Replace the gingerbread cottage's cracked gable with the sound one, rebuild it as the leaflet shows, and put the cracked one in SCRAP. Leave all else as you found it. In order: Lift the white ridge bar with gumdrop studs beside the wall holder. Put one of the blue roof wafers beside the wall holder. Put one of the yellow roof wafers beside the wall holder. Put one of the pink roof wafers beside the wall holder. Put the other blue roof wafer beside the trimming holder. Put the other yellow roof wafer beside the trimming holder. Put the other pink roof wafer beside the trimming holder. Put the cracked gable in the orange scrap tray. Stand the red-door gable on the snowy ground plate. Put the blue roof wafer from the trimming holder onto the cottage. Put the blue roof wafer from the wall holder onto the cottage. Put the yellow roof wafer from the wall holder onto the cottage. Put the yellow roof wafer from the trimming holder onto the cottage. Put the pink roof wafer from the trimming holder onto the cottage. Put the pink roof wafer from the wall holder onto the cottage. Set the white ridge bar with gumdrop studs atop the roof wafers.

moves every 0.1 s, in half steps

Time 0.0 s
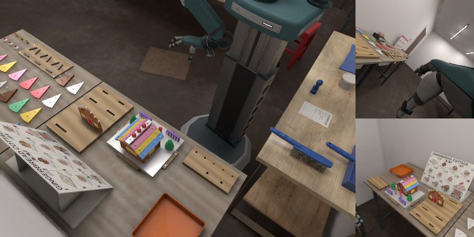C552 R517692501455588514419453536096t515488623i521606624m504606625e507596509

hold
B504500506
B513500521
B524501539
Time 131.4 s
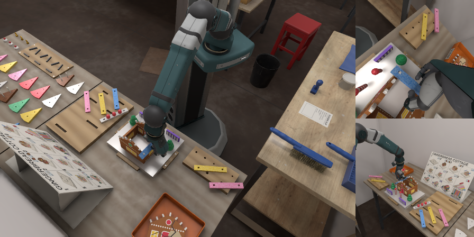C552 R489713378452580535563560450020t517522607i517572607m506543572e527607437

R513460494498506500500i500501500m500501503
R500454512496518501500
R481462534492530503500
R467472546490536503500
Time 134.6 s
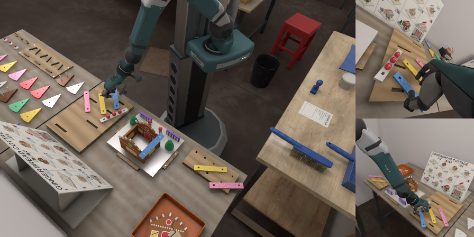C552 R440724451501600503407502462021t517522606i517572607m507544574e504592479

R486510524493514503500
R494504513
hold
hold
hold
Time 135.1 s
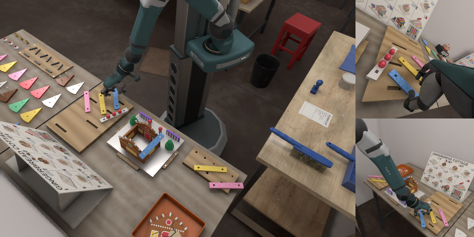C552 R439724454501600501406501466021t517522606i517572607m507544574e503593480

hold
hold
R498500500
hold
R498500500
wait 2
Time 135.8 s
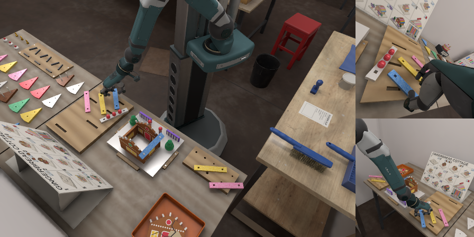C552 R439724454500600501406501466021t517522606i517572607m507544574e503594480

R502514500
R502528500498502500500
R502534498
R502532500
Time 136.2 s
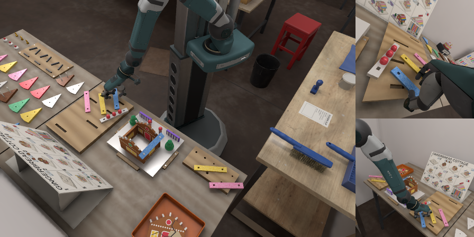C552 R439730453501600500406501467021t517522606i517572607m507544574e500597479

R500524500500500502500
R500518500
hold
hold
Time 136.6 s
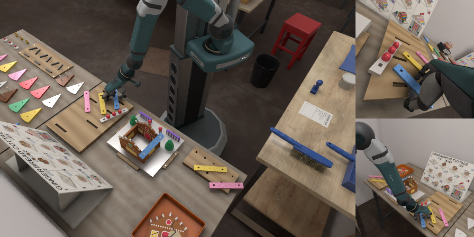C552 R439733454500600500406500467021t517522606i517572607m507544574e498599479

Rt500505500i500496501
hold
Ri500495500
Ri501495500
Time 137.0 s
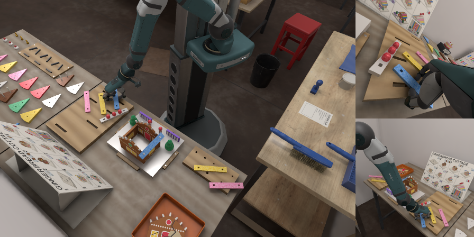C552 R439733454500600500406500467015t517526606i517568608m507544574e498599479

Ri501495500
Rt501502500i501495500
Rt501503500i500495500
Rt500501500i499500500
Rt500501499i500499499m500500499
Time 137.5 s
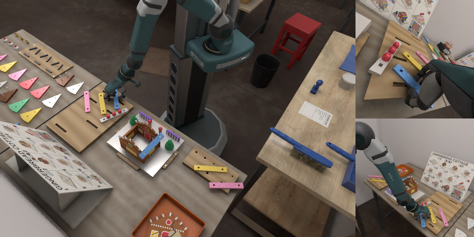C552 R439733454500600500406500466011t517528607i518563608m507544574e498599479

R500502500t500503498i501497498m500500497
Rt500504498i501495498
Rm500500497
Rt500504498i501494498m500500497
Rm500500497
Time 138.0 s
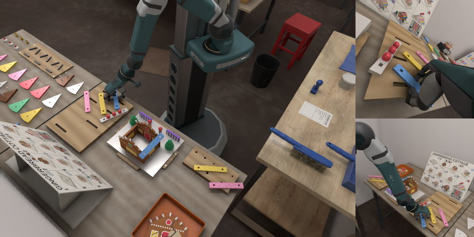C552 R439733454500600500406500467009t517529606i518563607m507544570e498600479

Rm500500497
R500500500t500504498m500500497
R500492500
R500482500m500500497
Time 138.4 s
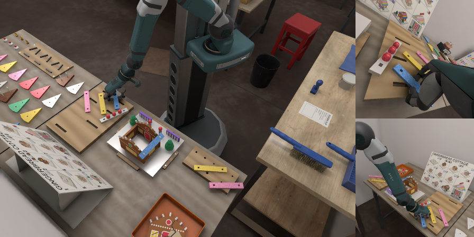C552 R439732454500600500406500467009t517530606i518563607m507544566e498599479

R503464494498502498500
R504454484495506493500
R511458467492512485500m500501498
R517468452489518476500
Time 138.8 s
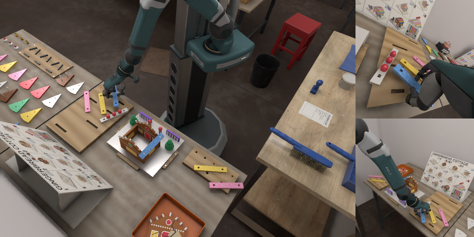C552 R440724450505600496404504471009t517530606i518563607m507544564e503594479

R519474442488524474500
R521478440488526474500
R521478440490526474500
R523478439492526473500
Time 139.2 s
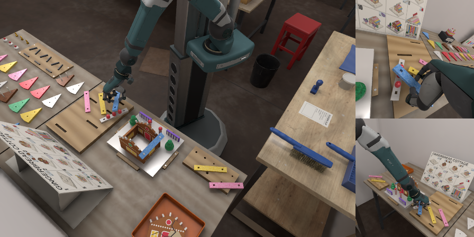C552 R445719438523596485403521487009t517530606i518563607m507545563e507592475

R523480439494526473500
R523480439496526475500
R523480437498528475500
R523478437500528476500
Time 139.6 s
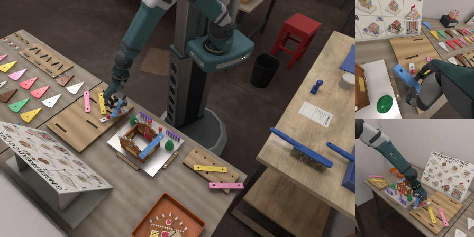C552 R450715424536590476408539506009t517530606i518563607m507545563e509592470

R523478437501528476500
R525478437503530478500
R526478435505530479500
R526480435507530479500
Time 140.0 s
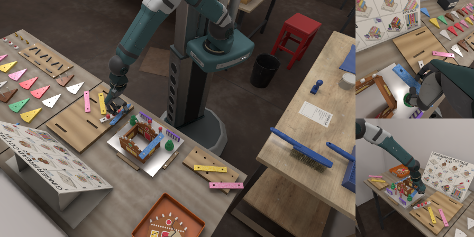C552 R455710413544584469417551523009t517530606i518563607m507545563e511594464

R527486437509528481500
R528494444508524485500
R524508459505516493500
R519520479
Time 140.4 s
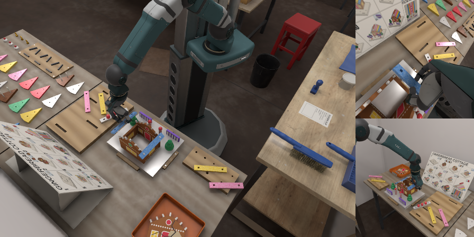C552 R461708400548581465431559541009t517530606i518563607m507545563e512598457

R511516492
hold
R500502500500500500500
hold
hold
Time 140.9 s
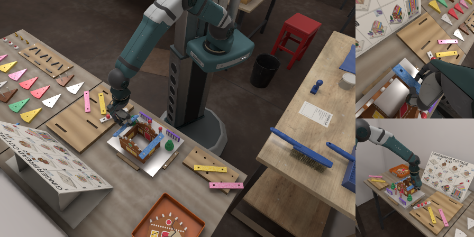C552 R463711398548580464431559542009t517530606i518563607m507545563e512599456

R502502498
R505506497
R505508497
R502506498
